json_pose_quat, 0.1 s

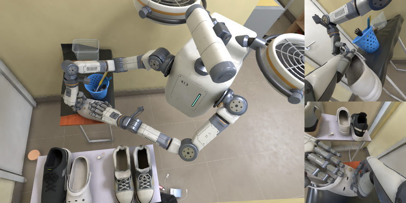R 356 -423 70, -27 21 -94, 96 14 -25, 0, tips 18 35 106, 19 55 107, 7 44 67, -10 40 59, -21 39 54. L 320 -293 36, 8 -41 -91, -5 91 -41, 31, tips 55 -104 74, 27 -143 98, 4 -157 97, -18 -145 97, -40 -124 84. Camera 587 52 931, -48 -20 -85, -57 81 13
{"right": {"position": [0.356, -0.423, 0.070], "rotation": [0.175, -0.654, -0.736, 0.012], "gripper": 0.000, "thumb": [0.018, 0.035, 0.106], "index": [0.019, 0.055, 0.107], "middle": [0.007, 0.044, 0.067], "ring": [-0.010, 0.040, 0.059], "little": [-0.021, 0.039, 0.054]}, "left": {"position": [0.320, -0.293, 0.036], "rotation": [0.033, -0.031, 0.977, -0.210], "gripper": 0.031, "thumb": [0.055, -0.104, 0.074], "index": [0.027, -0.143, 0.098], "middle": [0.004, -0.157, 0.097], "ring": [-0.018, -0.145, 0.097], "little": [-0.040, -0.124, 0.084]}}

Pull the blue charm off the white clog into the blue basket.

{"right": {"rotation": [0.178, -0.653, -0.735, 0.014], "gripper": 0.004, "thumb": [0.018, 0.031, 0.106], "index": [0.019, 0.058, 0.107], "middle": [0.007, 0.044, 0.069], "ring": [-0.010, 0.040, 0.061], "little": [-0.021, 0.039, 0.055]}, "left": {"position": [0.321, -0.287, 0.013], "rotation": [0.026, -0.037, 0.986, -0.161], "gripper": 0.016, "thumb": [0.055, -0.104, 0.075], "index": [0.021, -0.144, 0.096], "middle": [0.010, -0.126, 0.123], "ring": [-0.017, -0.140, 0.102], "little": [-0.040, -0.125, 0.084]}}
